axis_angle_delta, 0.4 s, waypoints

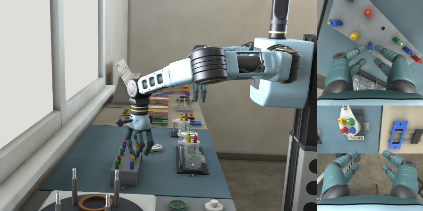R 320 -356 971, 0 0 -100, 9 -100 0, 55, tips 18 -35 131, 19 35 131, -19 36 131, -19 -35 131. L 517 203 883, 0 0 -100, 67 -74 0, 18, tips 19 17 131, 19 -17 131, -19 -18 131, -19 17 131. Base. Camera 325 1374 1313, 11 -97 -22, -99 -12 3

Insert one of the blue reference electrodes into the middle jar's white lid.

right position: 0.0 0.0 0.0; gripper: 5.5; index: 0.0 0.0 0.0; middle: 0.0 0.0 0.0; ring: 0.0 0.0 0.0
left position: -0.1 0.0 -0.5; rotation: 0.10 -0.40 0.91 0.4; gripper: 0.4; thumb: 0.0 -0.8 0.0; index: 0.0 0.7 0.0; middle: 0.0 0.7 0.0; ring: 0.0 -0.7 0.0
base: 0.0 0.0 0.0
